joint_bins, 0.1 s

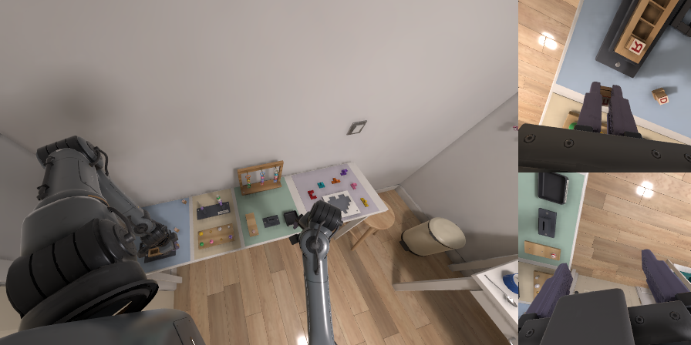R joints 27 -11 -45 85 27 -115 19, 458 68 300, 0 0 -100, 0 -100 0, 94. L joints -6 85 -87 108 4 -23 77, 23 468 69, 0 0 -100, 20 98 0, 14. Torso joints 743. Base. Camera 208 54 964, 38 43 -82, 75 -66 0

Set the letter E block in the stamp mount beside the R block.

128 128 128 128 128 128 128 255 122 130 123 125 139 134 114 0 128 128 128 128
